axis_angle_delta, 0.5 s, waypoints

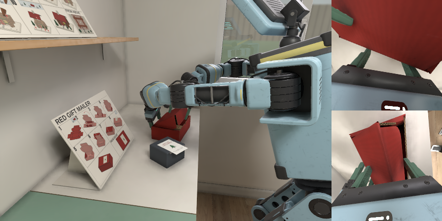R 580 -7 112, 25 8 -96, -92 -29 -27, 90. L 673 77 57, 9 -39 -92, -27 88 -40, 85. Base. Camera -56 930 535, 58 -74 -34, -79 -62 2

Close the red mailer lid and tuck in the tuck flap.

right position: -0.9 -0.3 -1.8; rotation: -0.30 0.95 -0.02 18.6; gripper: 9.0
left position: 0.1 0.0 -0.1; rotation: -0.14 0.85 -0.51 0.1
base: 0.0 0.0 0.0
